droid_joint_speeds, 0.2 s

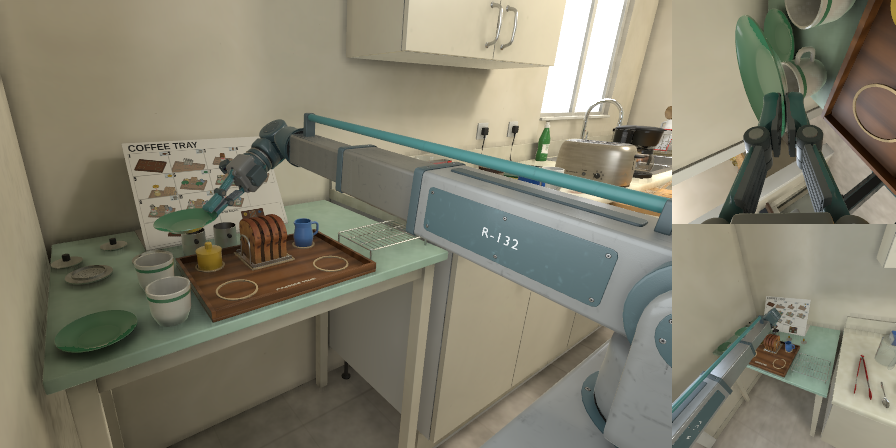R joints -1 95 160 160 56 -104 -4, 778 201 170, -22 80 -56, 15 -54 -83, 3. Torso joints 616. Base. Camera 20 427 398, 77 -55 -33, -58 -82 1

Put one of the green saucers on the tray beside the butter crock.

[0.23, -0.23, -0.121, -0.121, 0.02, 0.39, -0.04, 1.00, 0.000, 0.000, 0.000, 0.00]
